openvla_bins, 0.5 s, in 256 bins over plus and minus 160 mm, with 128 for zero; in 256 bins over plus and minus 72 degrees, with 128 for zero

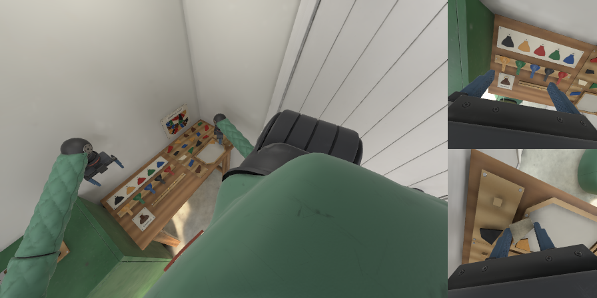R -27 -68 1164, -1 61 80, -2 80 -61, 47. L -564 127 739, 0 61 80, 57 -65 50, 110. Base. Camera 930, 0 -60 -80

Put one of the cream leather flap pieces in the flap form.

106 144 129 127 160 170 105 128 128 128 128 128 128 255 128 128 128
